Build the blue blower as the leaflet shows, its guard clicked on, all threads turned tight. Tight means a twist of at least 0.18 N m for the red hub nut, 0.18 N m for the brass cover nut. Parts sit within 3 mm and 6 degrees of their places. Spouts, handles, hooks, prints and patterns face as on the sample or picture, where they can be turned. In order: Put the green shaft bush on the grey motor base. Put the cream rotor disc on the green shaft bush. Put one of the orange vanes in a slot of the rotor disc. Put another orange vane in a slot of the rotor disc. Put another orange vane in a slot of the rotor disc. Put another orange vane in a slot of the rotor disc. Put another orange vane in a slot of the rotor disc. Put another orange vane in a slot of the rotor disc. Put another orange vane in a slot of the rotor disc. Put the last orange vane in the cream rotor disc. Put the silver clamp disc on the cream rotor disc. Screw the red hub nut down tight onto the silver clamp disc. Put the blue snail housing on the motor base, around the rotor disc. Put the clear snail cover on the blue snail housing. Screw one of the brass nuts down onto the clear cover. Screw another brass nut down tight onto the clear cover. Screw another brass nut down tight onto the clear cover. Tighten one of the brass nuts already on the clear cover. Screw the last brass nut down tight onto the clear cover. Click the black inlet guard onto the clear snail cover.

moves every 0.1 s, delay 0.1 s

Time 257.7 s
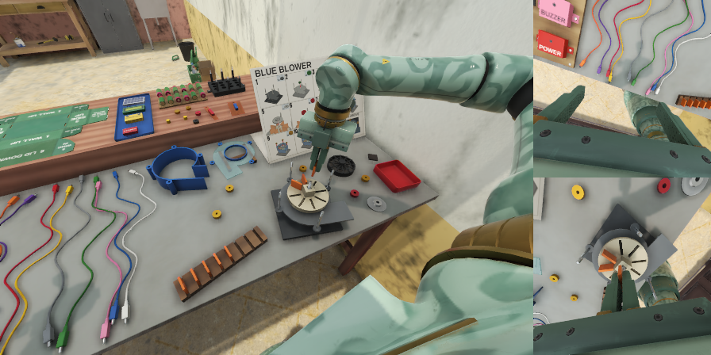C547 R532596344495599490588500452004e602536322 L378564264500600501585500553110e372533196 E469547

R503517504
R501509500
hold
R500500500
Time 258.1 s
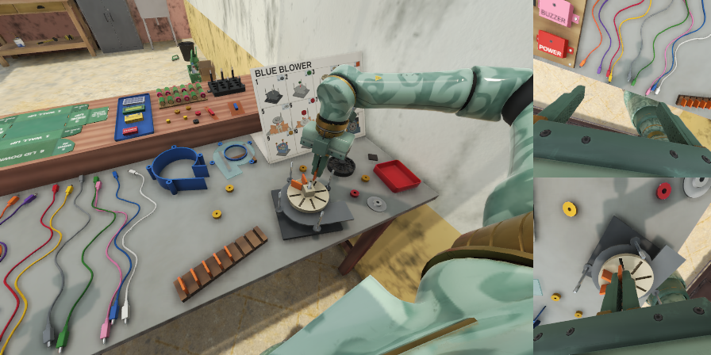C547 R534604347495599491584499446004e602539322 L378564264500600501585500553110e373533196 E469547

hold
hold
hold
R500506499
R500513498500501500500
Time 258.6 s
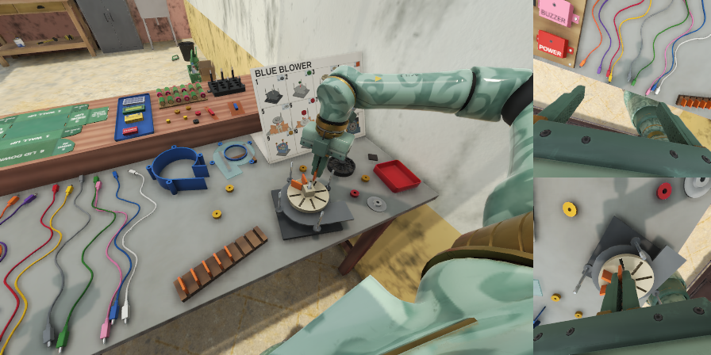C547 R534605347495599491584499446004e602539322 L378564264500600501585500553110e373533196 E469547

R500513498
R499510499
R500507499
R500504500
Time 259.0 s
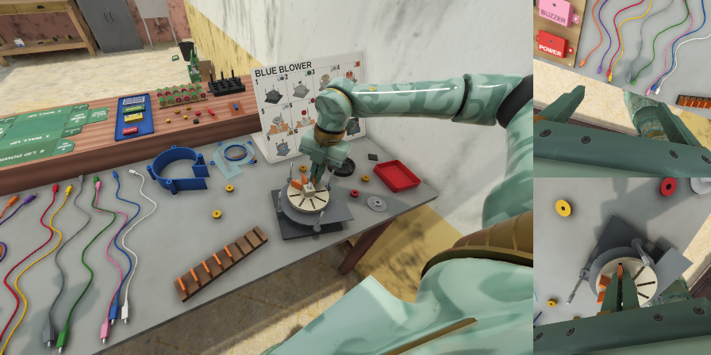C547 R533610346495599491584499445004e601540323 L378564264500600501585500553110e373533196 E469547

R501502500
R501501501
R501502501503500499500
R500503499505500497500
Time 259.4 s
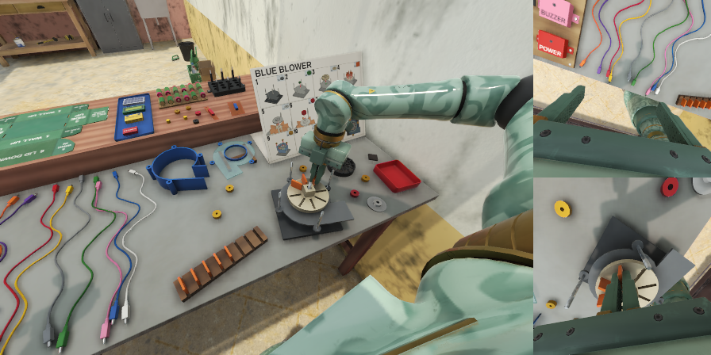C547 R534611347495599491584499445004e601540323 L378564264500600501585500553110e373533196 E469547

R500504499506500496500
R499505499505500496500
R499503499503500498500
hold
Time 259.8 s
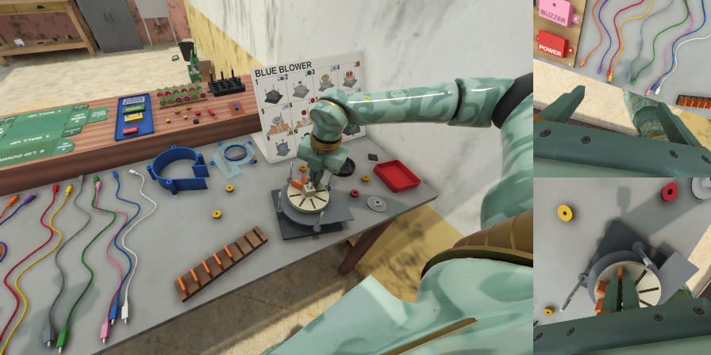C547 R533613346500600499584499445004e600541324 L378564264500600501585500553110e373533196 E469547

hold
hold
hold
R501500499500500500512
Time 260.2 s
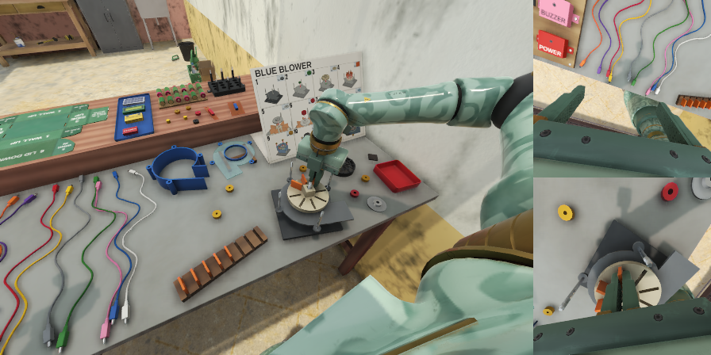C547 R533613346500600499584500445004e600541324 L378564264500600501585500553110e373533196 E469547

hold
hold
hold
R500499500
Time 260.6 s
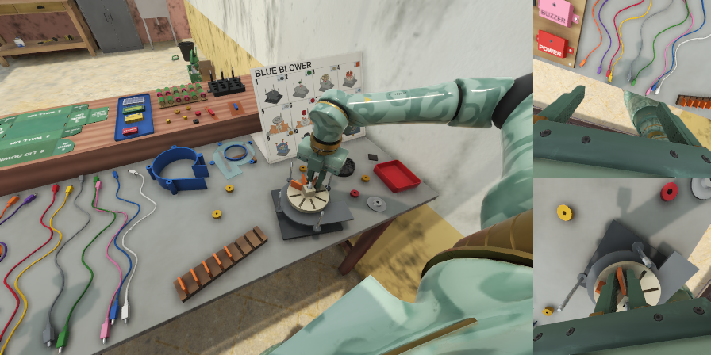C547 R534613346500600499584500445016e600541324 L378564264500600501585500553110e373533196 E469547

R500488500
R499474499e501491499
R491466493500494500500e497486502
R480464484500487500500
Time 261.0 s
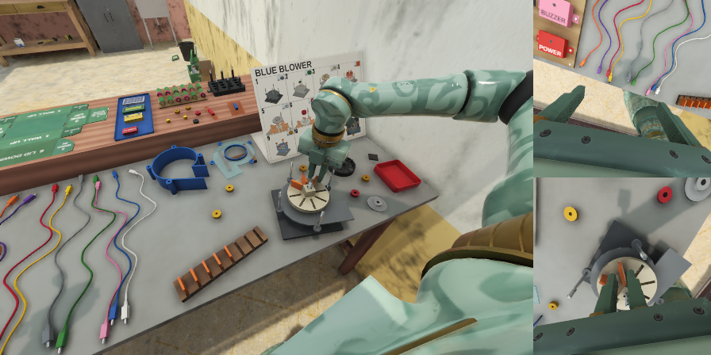C547 R533605346500600500584500446016e601538323 L378563264500600501585500553110e373532196 E469547

R466471474500479500500
R454484464500472500500
R448496459500468500500
R446505459500467500500e445491524
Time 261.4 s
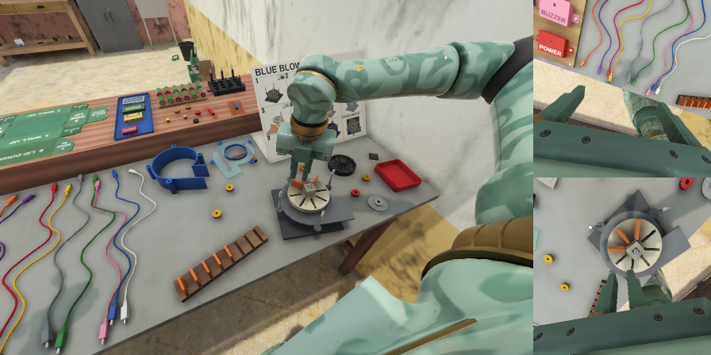C547 R517595333500600500598500479016e592531328 L378563264500600501585500553110e373532196 E469547

R447515459499468500500e438496521
R449522460499469500500e437503517
R452529462499471501500e436511511
R454537464499472501500
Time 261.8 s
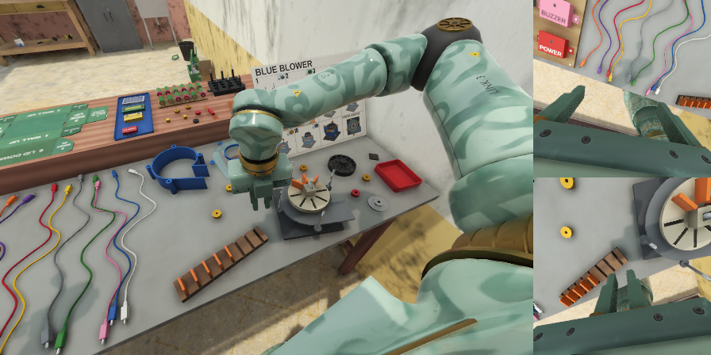C547 R495602315501600500597499526016e565529337 L378563264500600501585500553110e373532196 E469547

R460538469499476501500
R469537475500481501500
R480528484500488502500
R489518491500493501500
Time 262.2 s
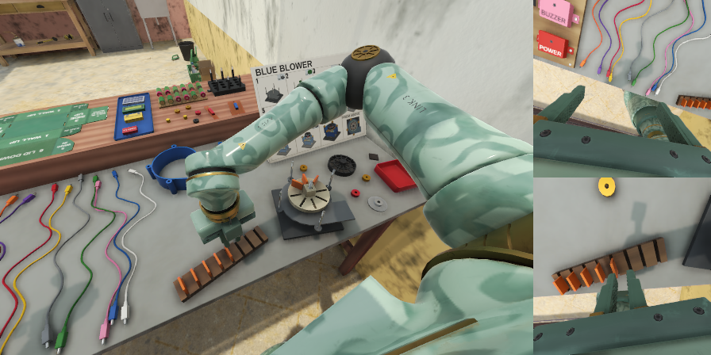C547 R480617303502600500583499556016e540538338 L378563264500600501585500553110e373532196 E469547

R495509495
R498503498500499501500
hold
hold
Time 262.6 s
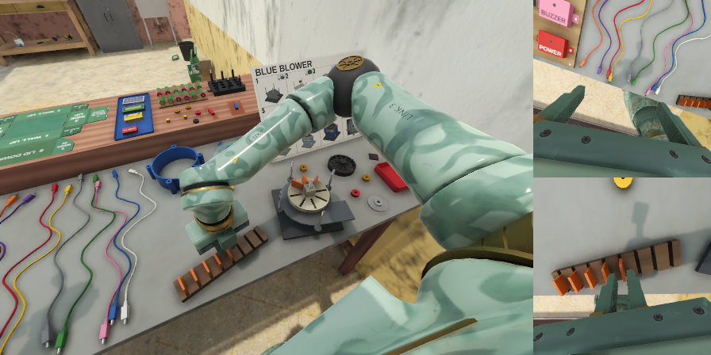C547 R478621302501600500580500560016e536541337 L378563264500600501585500553110e373533196 E469547

R501506500
R501512500
R500514500
R500514500
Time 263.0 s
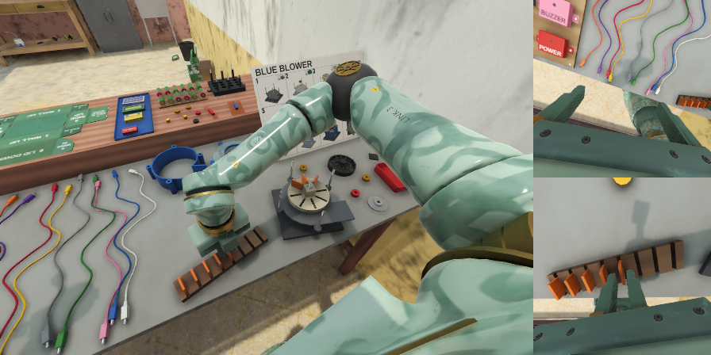C547 R478624302500600500580500559016e536543337 L378563264500600501585500553110e373533196 E469547

R500511499
R500507500
hold
hold
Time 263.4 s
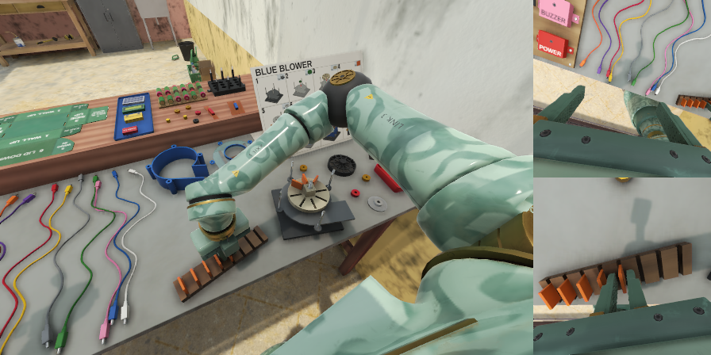C547 R478629302500600500580500559016e535546337 L378563264500600501585500553110e373533196 E469547

R501499499500500500484
hold
R500500500
hold
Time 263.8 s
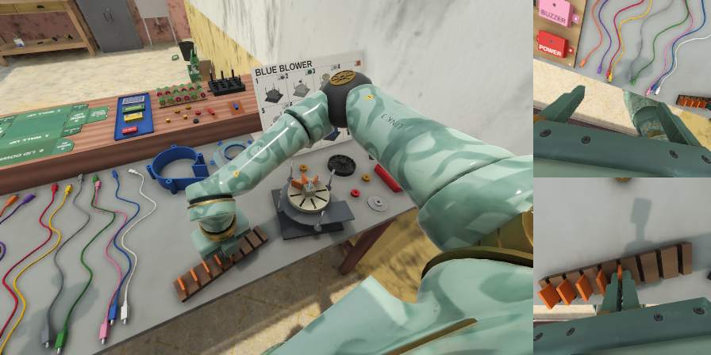C547 R478629302500600500580500560004e535546337 L378563264500600501585500553110e373533196 E469547

hold
hold
R500489500
R502479501500499500500
R508473505500494500500
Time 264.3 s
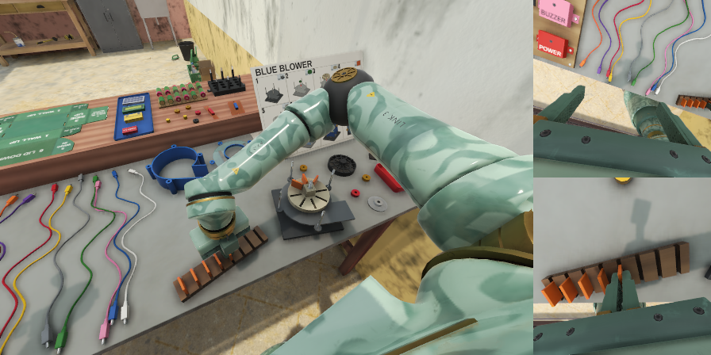C547 R478626302500600500580500560004e535545337 L378563264500600501585500553110e373533196 E469547

R515470511500489499500
R525464520500481498500
R534461527500474497500
R539462531499470496500
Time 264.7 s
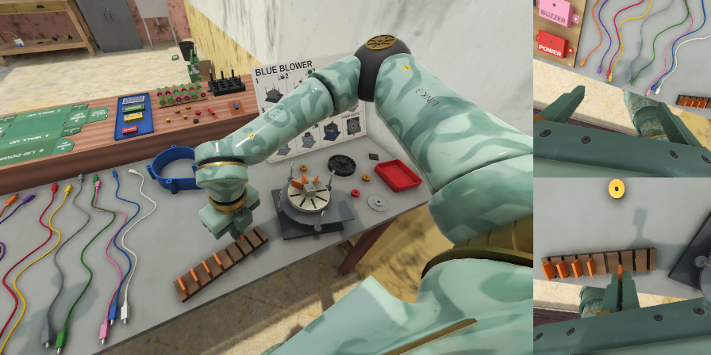C547 R486611309501600500565499576004e545534338 L378563264500600501585500553110e373533196 E469547

R541463532499469496500
R543467534499467496500
R544473535499466495500
R544483535499466495500e540484485
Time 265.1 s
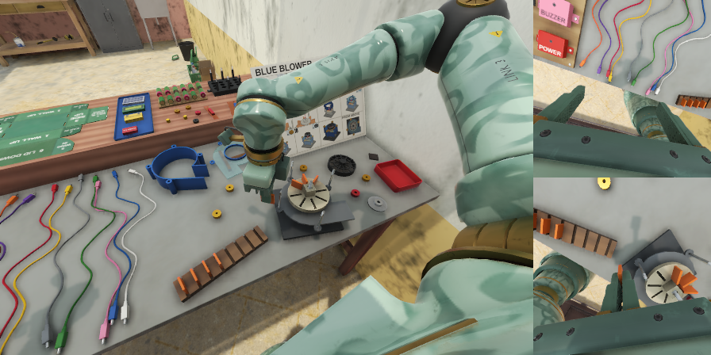C547 R503597323506600500522498598004e566522335 L378563264500600501585500553110e373533196 E469547

R541495533498469496500
R529512524499478497500
R517525514500487498500e509520502
R508524506500494498500
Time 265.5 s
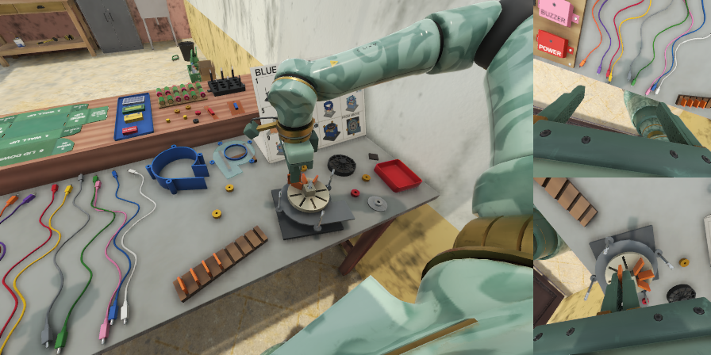C547 R518597335510600501483501599004e581519331 L378563264500600501585500553110e373533196 E469547

R503516502
R501507500
hold
hold
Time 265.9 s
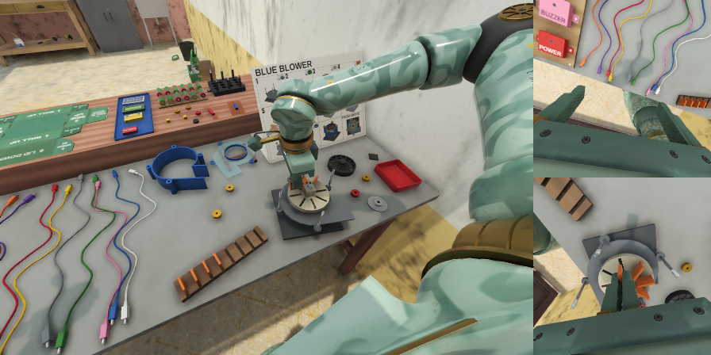C547 R519604336511599501480501598004e582525332 L378563264500600501585500553110e373533196 E469547

hold
R501506499500499500500
R501513499500498500500
R501513499
R502510500
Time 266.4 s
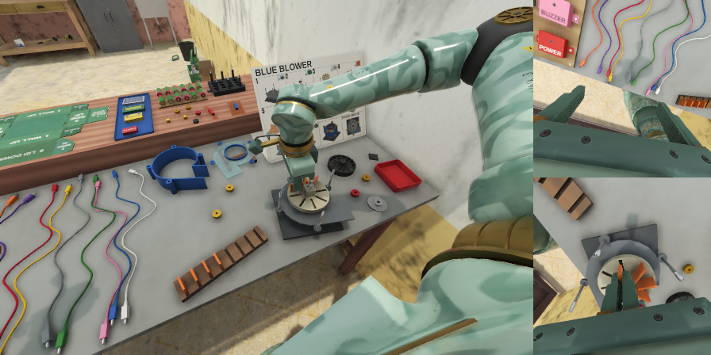C547 R519606336511599501478501598004e581526332 L378563264500600501585500553110e373533196 E469547

R501507500
R500504500
R499502499
R498501499500499501500
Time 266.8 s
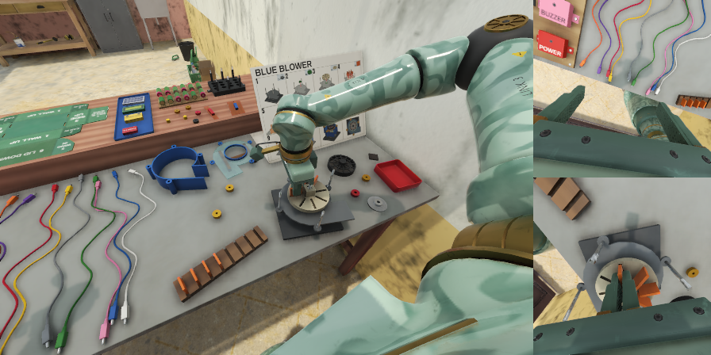C547 R520610336511599501478501598004e581528333 L378563264500600501585500553110e373533196 E469547

R499502500500499503500
R500503500499500506500
R501504500499500507500
R501505500499500507500
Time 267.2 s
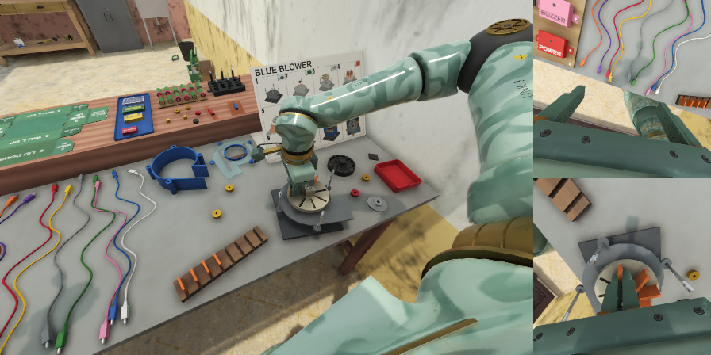C547 R519611336507600501478501597004e583529332 L378563264500600501585500553110e373533196 E469547

R501503499
hold
hold
hold
